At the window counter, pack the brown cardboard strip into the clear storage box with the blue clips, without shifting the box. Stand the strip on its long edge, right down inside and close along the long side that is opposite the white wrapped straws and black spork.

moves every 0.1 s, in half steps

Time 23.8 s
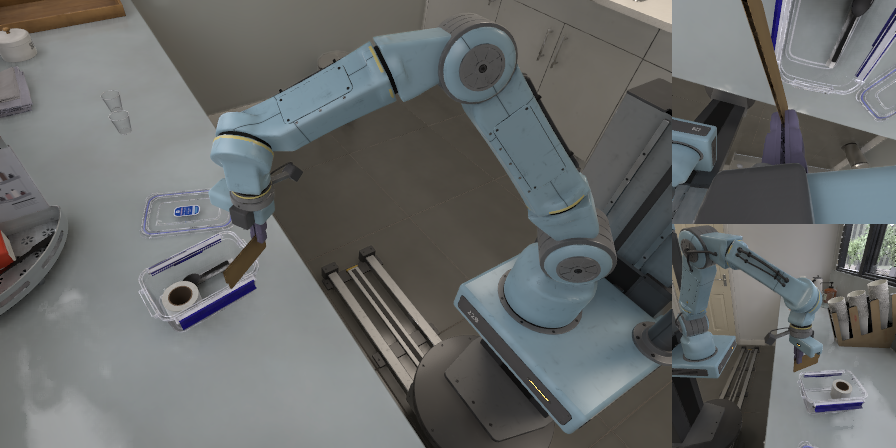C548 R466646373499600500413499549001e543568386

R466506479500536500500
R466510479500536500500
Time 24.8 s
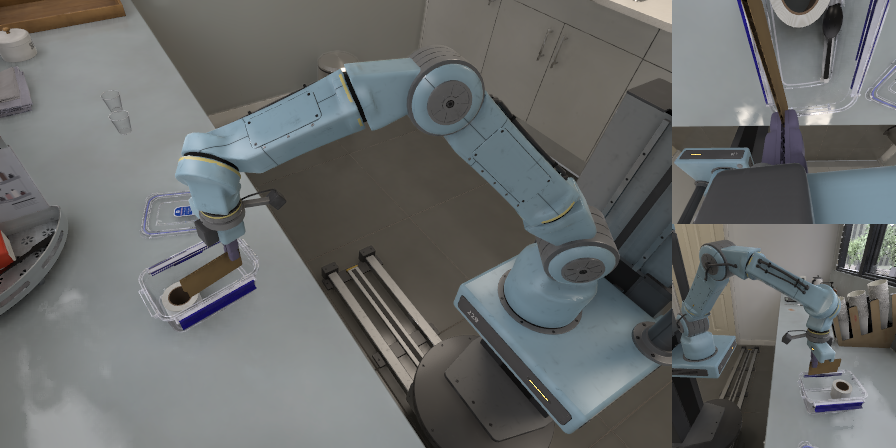C548 R456650366499600501432499573001e534575380

R495518493
R495536493500502500500
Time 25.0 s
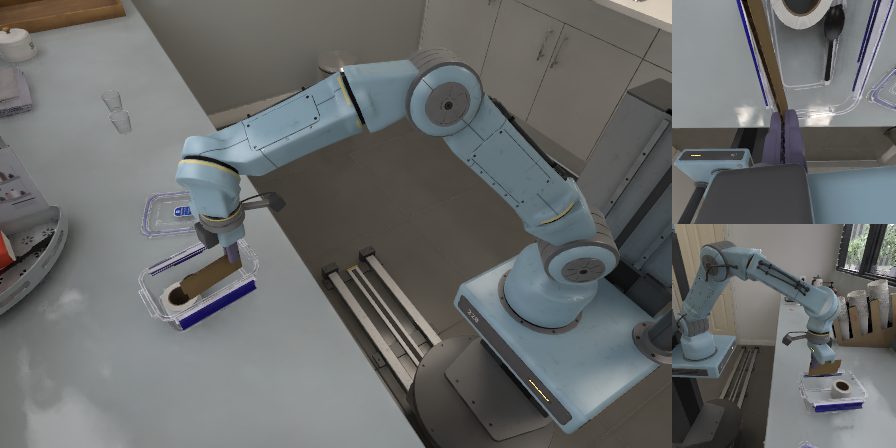C548 R455652366499600501432499573001e533576379

R494548497
R496556500
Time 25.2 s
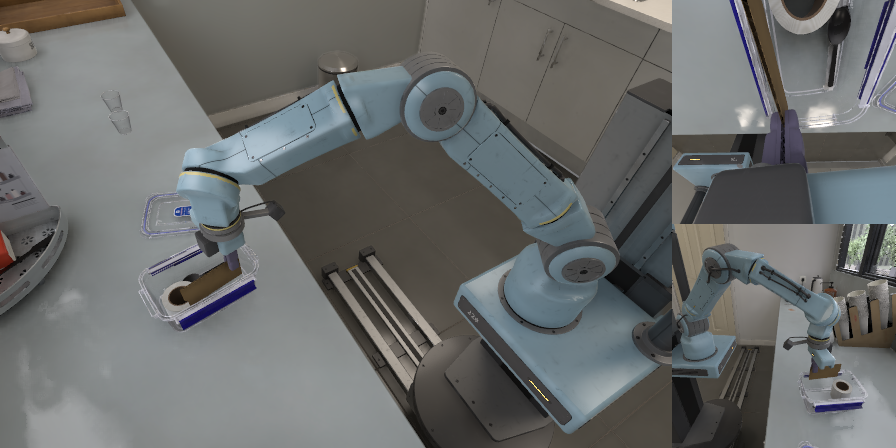C548 R455657365499600501433499574001e531578379

R498558502
R498552502
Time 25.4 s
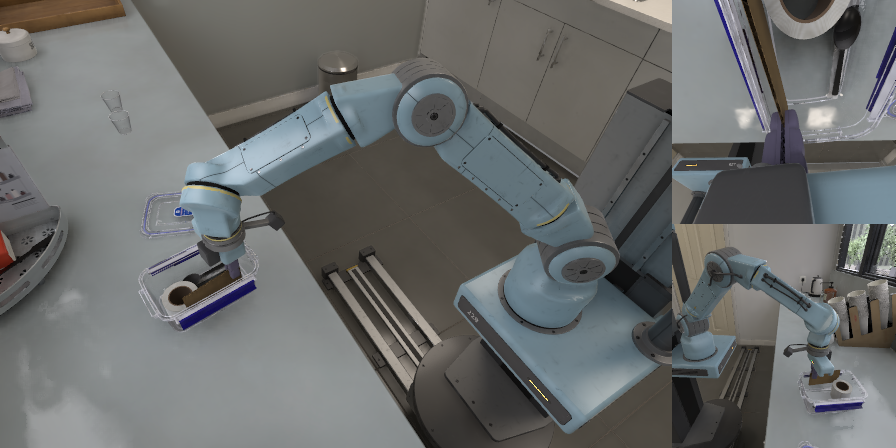C548 R454663366499600501433499574001e529580380

R498542502
R500528502
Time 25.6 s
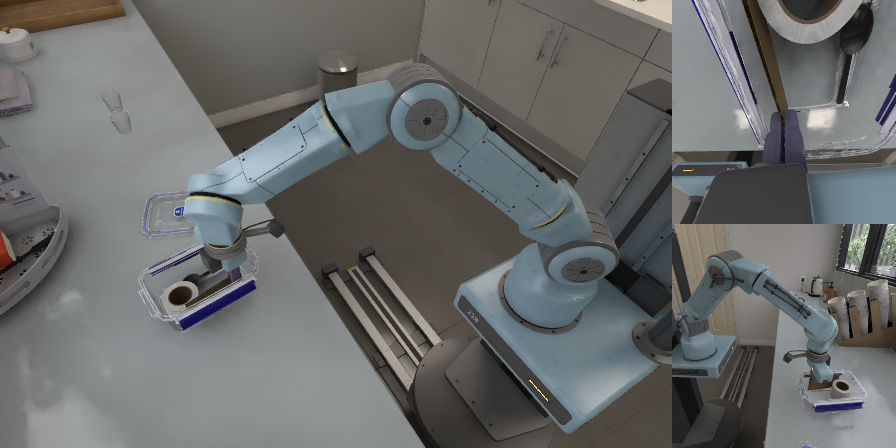C548 R454668366499600501433499574001e528582380

R500518502
R500508502
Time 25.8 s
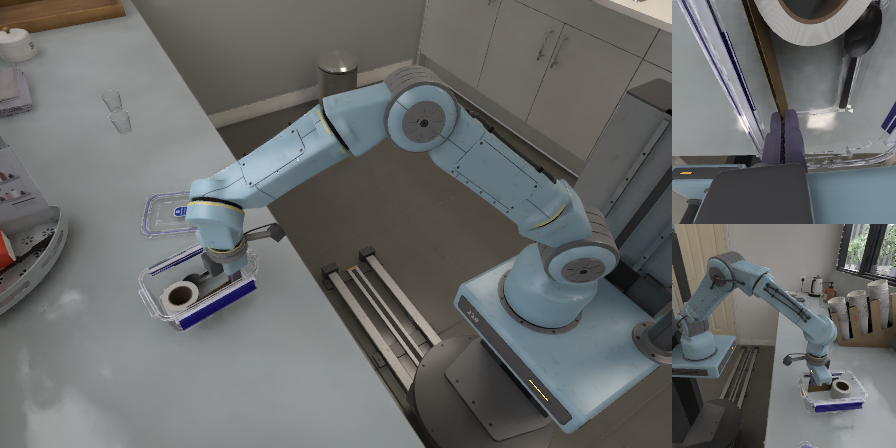C548 R454670366499600500433499574001e527583380

R500506500
hold
hold
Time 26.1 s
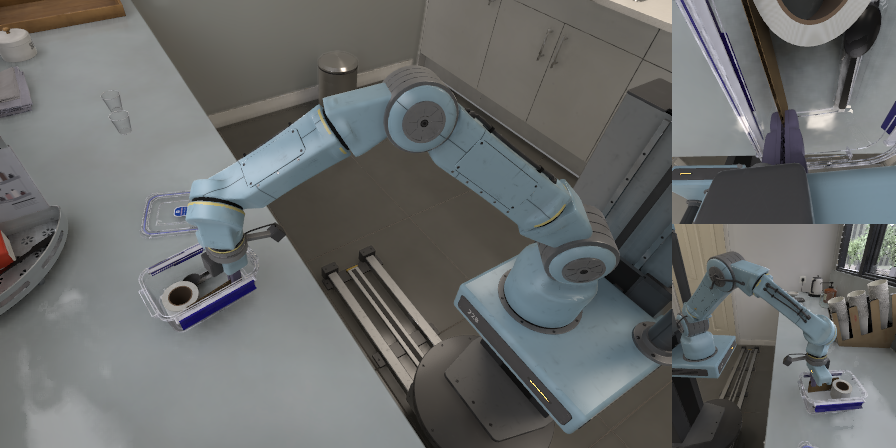C548 R454670366498600500433499574001e527583380

R500506500500500498510
R500506500500500498508
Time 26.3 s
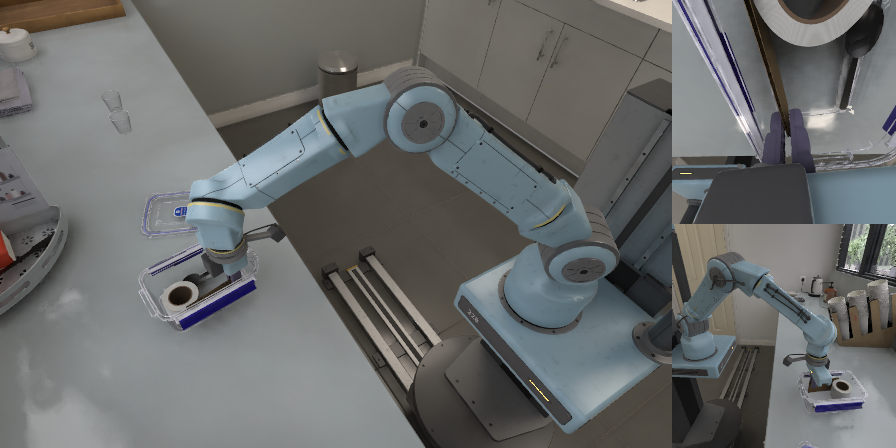C548 R454671366499600500433499574012e527583380

hold
hold
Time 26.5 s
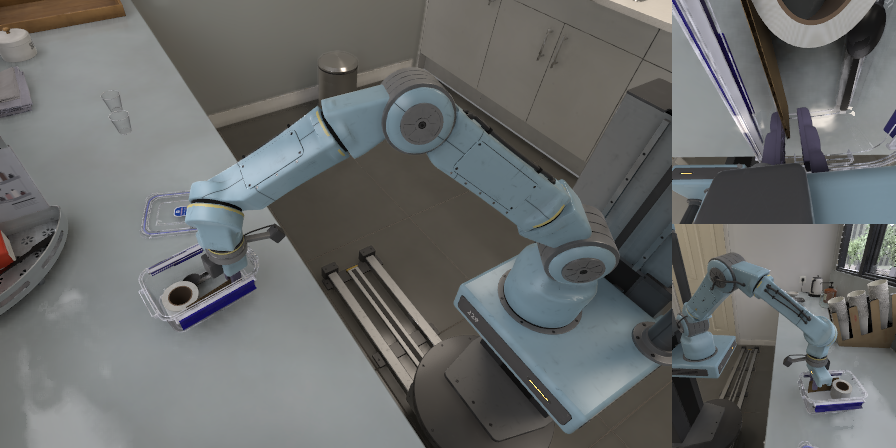C548 R454671366499600501433499574014e527584380

R500492500
R500482500
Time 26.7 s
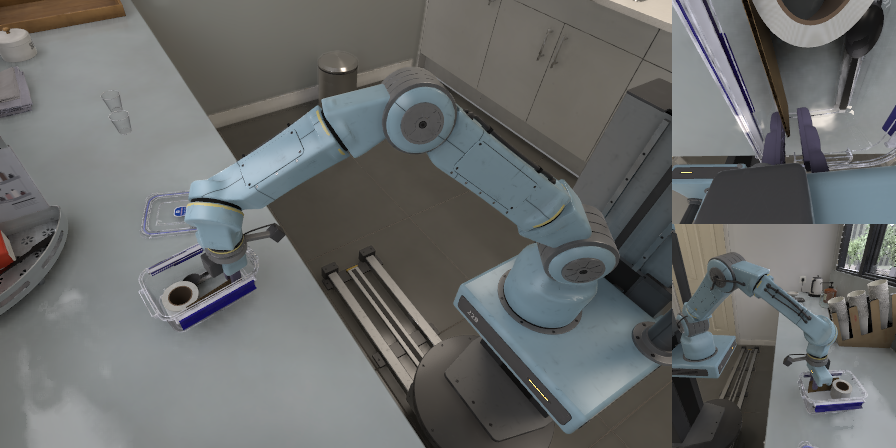C548 R454670366499600501433499574014e527583380

R500468500
R498456498
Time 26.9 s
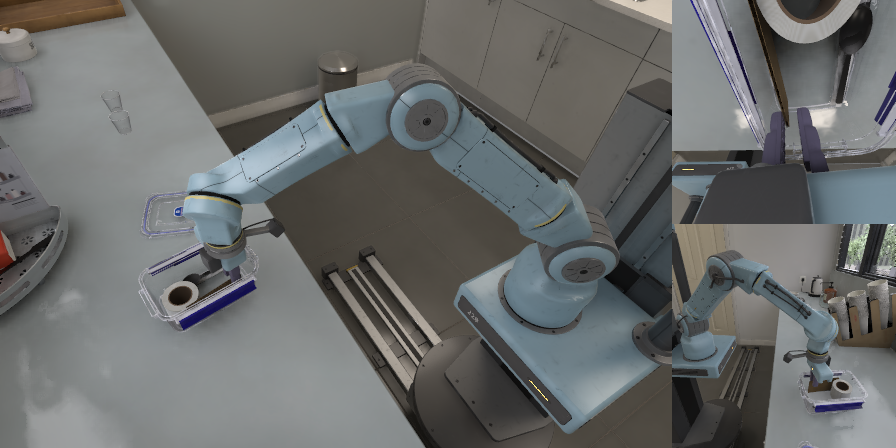C548 R454666366499600501433499574014e528582380

R486460499500504500500
R468478501500506500500
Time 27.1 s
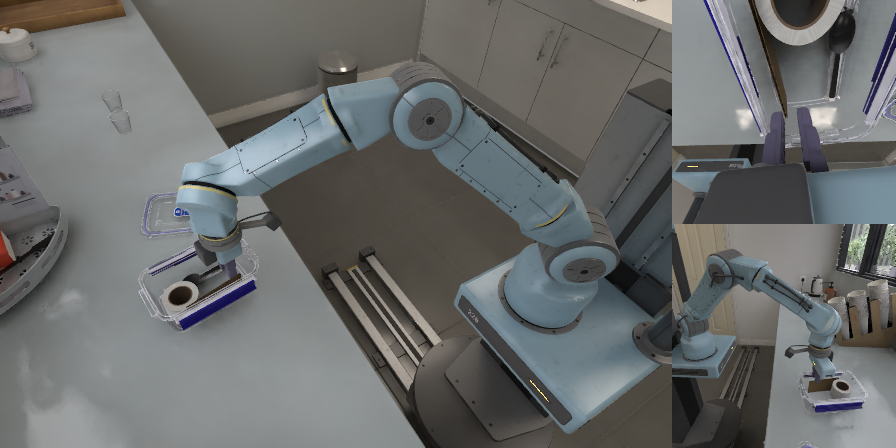C548 R452661366499600501434499575014e528581379

R458500502500506498500
R460518502498508498500
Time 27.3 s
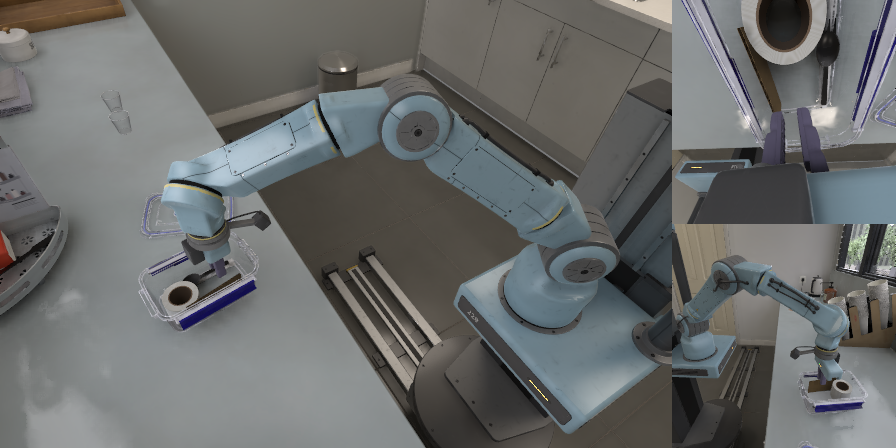C548 R447662366500600501436500577014e525585378

R472532503498508500500
R484544500500506500500
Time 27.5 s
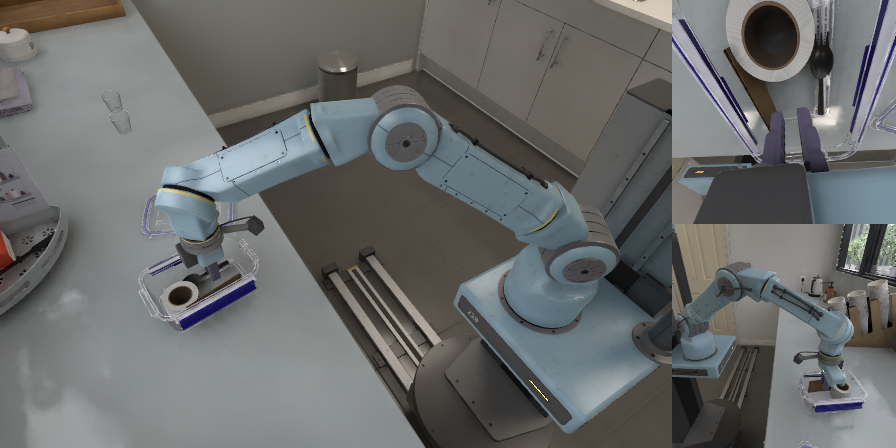C548 R444666366500600500438500578014e522589378

R494546497500504500500
R498542496
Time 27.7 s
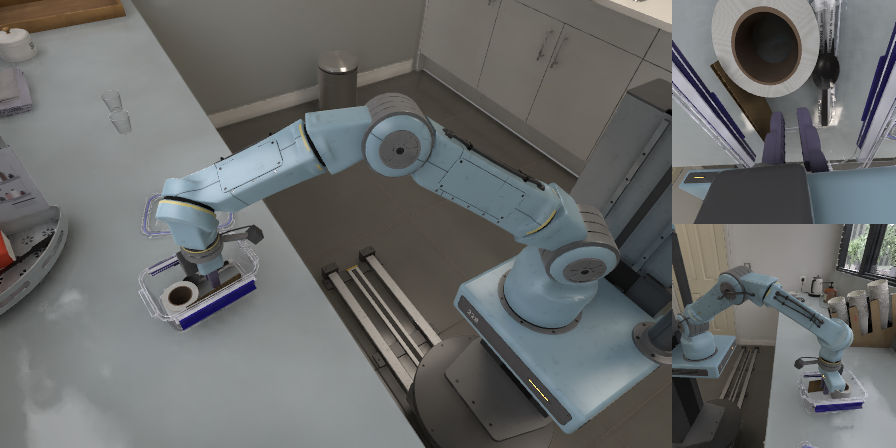C548 R444671366500600500439500579014e521592378

R507530493
R514516483
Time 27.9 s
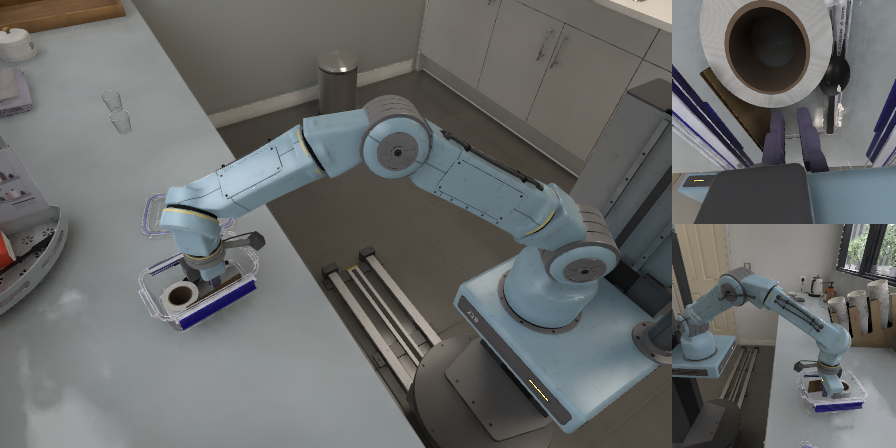C548 R445674365500600500439500579014e520593378

R516504478
R514500483
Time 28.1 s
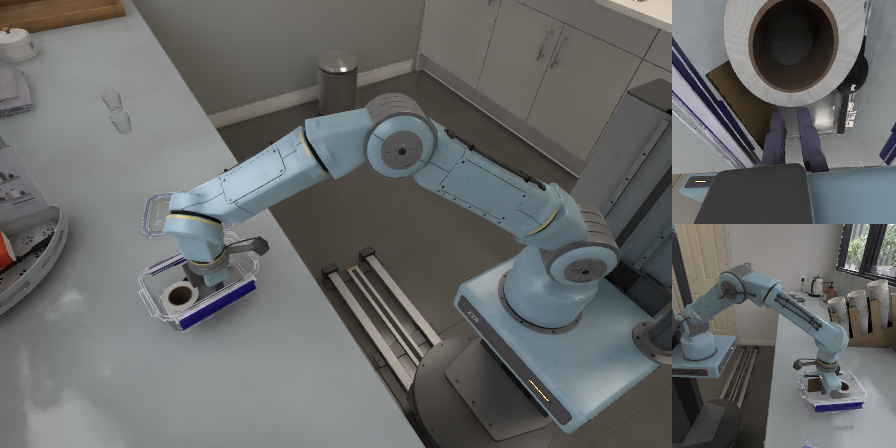C548 R447674362500600500439500579014e521592377

R509500491
R502498496
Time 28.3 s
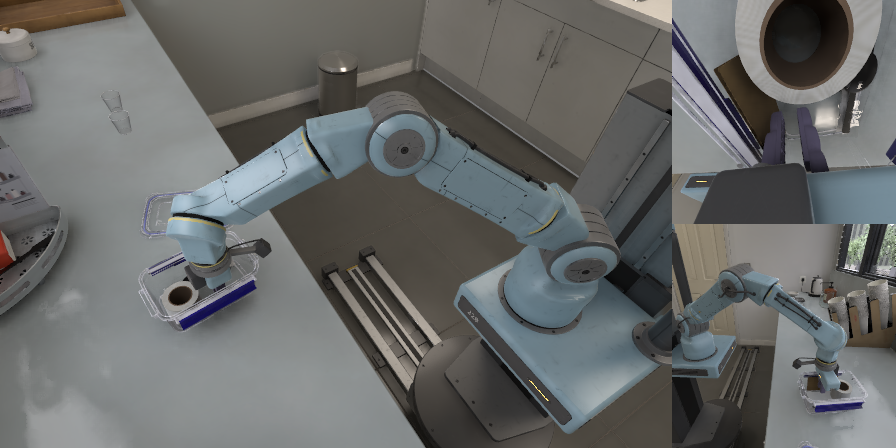C548 R447674362500600500439500579014e521591376

hold
R500500500
hold
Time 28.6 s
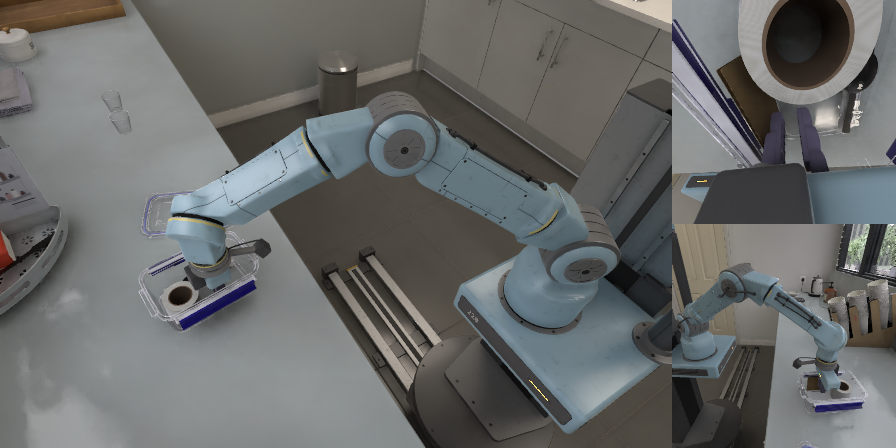C548 R447674362500600500439500579014e521591376

R498492504500500500532
R493478507
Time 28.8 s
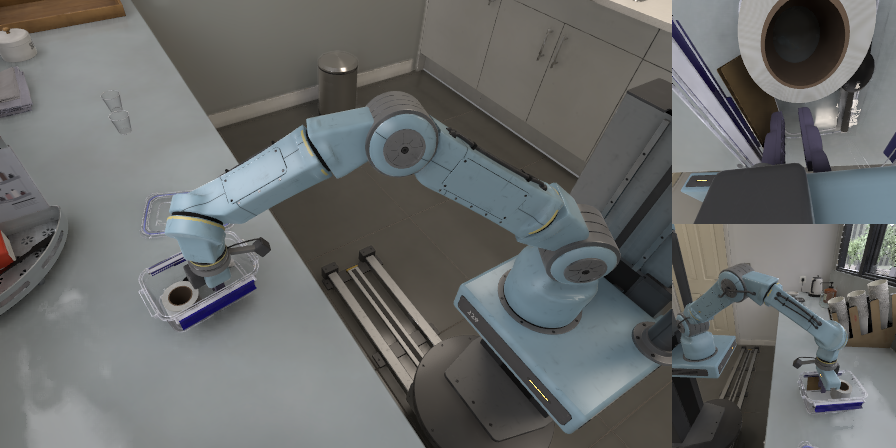C548 R447673362500600500439500579019e521591376

R495454510
R503426508
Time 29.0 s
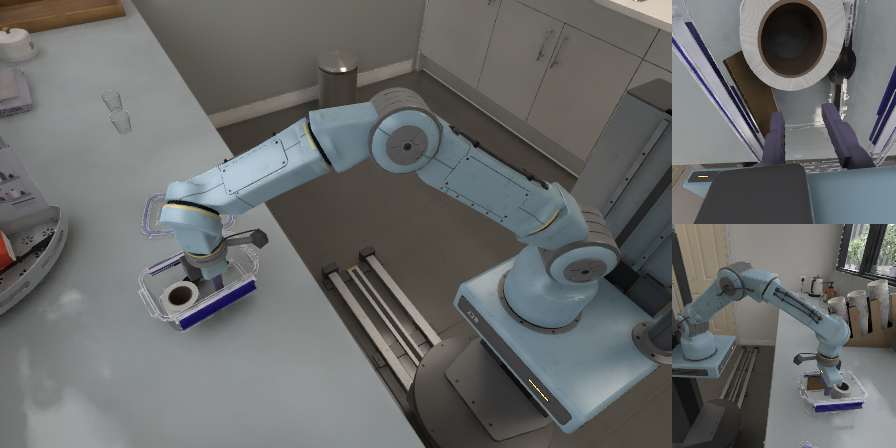C548 R447667363500600500439500579045e522589376

R516408506
R524404504
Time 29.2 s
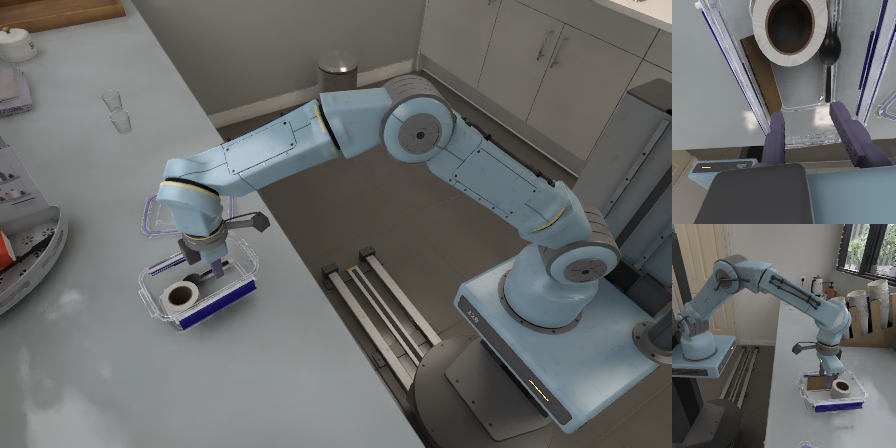C548 R449656364500600500439500579046e526585376

R524418504
R518444504
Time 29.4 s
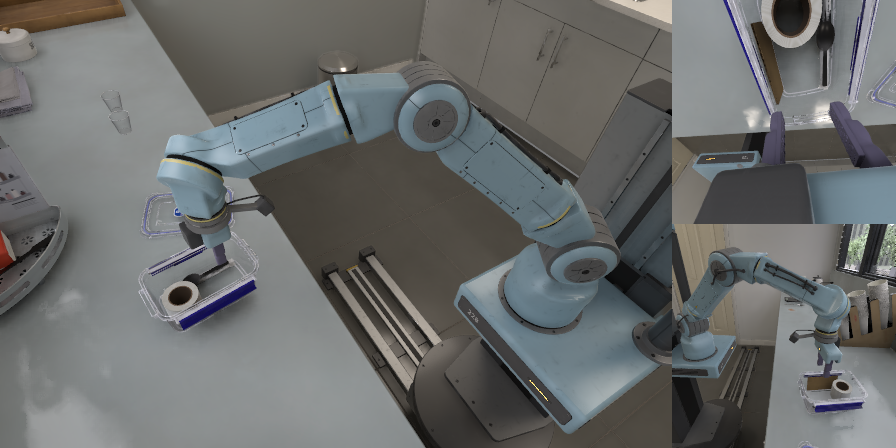C548 R451648364500600500439500579046e529580376

R512468503
hold
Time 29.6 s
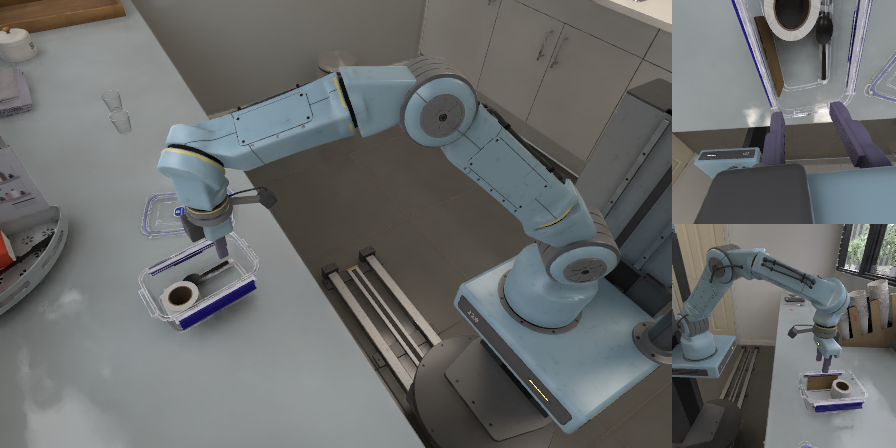C548 R452645364500600500439500579046e531578376

hold
hold
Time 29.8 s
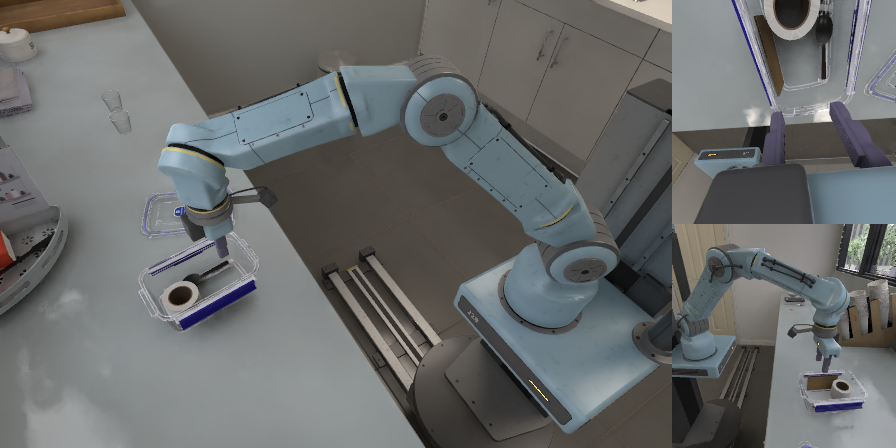C548 R452645364500600500439500579046e531577376

hold
hold
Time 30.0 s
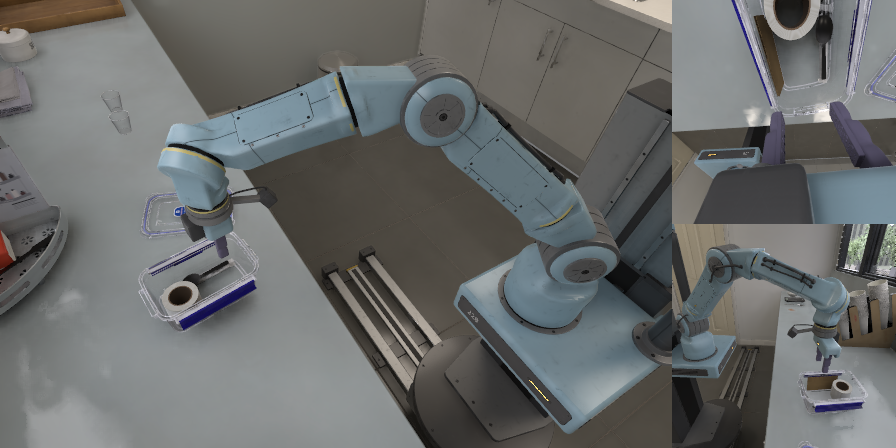C548 R452645364500600500439500579046e531578376

hold
hold
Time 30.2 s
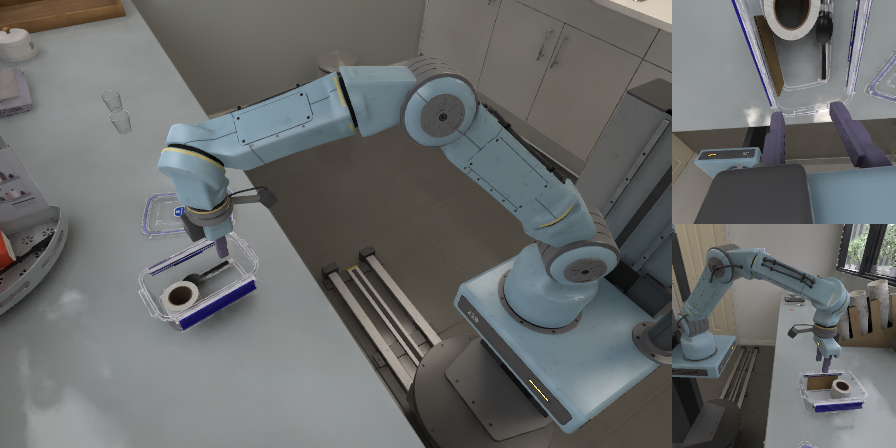C548 R452646364500600500439500579046e531578376

hold
hold
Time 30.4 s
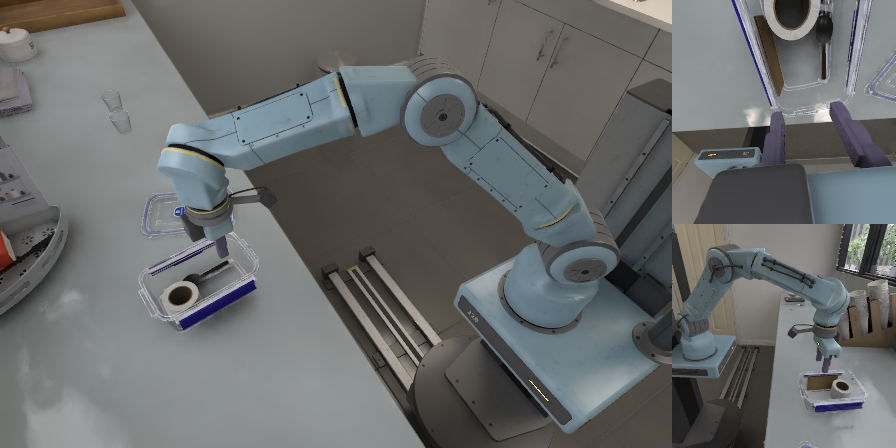C548 R452646364500600500439500579046e531578376

done
